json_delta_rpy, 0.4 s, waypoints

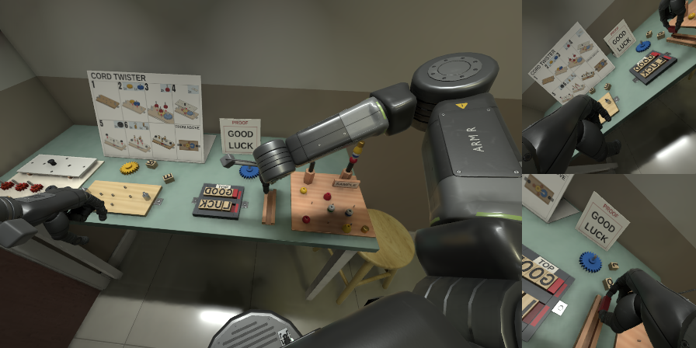R 437 -183 72, 0 1 -100, 90 -44 -1, 13, tips 15 27 124, 15 67 125, 6 44 70, -9 40 61, -21 39 56. L 397 240 145, 0 0 -100, -88 48 0, 24, tips 16 -20 124, 16 -73 125, 6 -43 74, -10 -40 66, -21 -39 59. Base. Head -20 45. Camera 81 -28 530, 64 -24 -73, -35 -94 1

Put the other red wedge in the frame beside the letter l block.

{"right": {"position": {"x": -5.0, "y": 92.9, "z": 12.4}, "rotation": {"roll": 2.4, "pitch": 5.7, "yaw": 0.5}, "grip": 0.01, "thumb": {"thumb_x": 4.5, "thumb_y": 39.1, "thumb_z": -18.4}, "index": {"index_x": 7.7, "index_y": -38.4, "index_z": -19.1}, "middle": {"middle_x": 0.0, "middle_y": 0.0, "middle_z": -4.4}, "ring": {"ring_x": -0.8, "ring_y": 0.5, "ring_z": -4.2}, "little": {"little_x": 0.4, "little_y": 1.4, "little_z": -3.0}}, "left": {"position": {"x": 0.3, "y": 1.4, "z": -0.5}, "thumb": {"thumb_x": 0.3, "thumb_y": -0.1, "thumb_z": 0.0}, "index": {"index_x": -0.1, "index_y": 0.0, "index_z": 0.0}, "middle": {"middle_x": 0.0, "middle_y": -0.5, "middle_z": -0.7}, "ring": {"ring_x": -0.1, "ring_y": -0.1, "ring_z": -0.2}, "little": {"little_x": 0.2, "little_y": 0.0, "little_z": 0.0}}, "base": {"forward": 0.2, "left": 0.2, "turn_left": 0.0}, "head": {"pan": 0.1, "tilt": 0.0}}
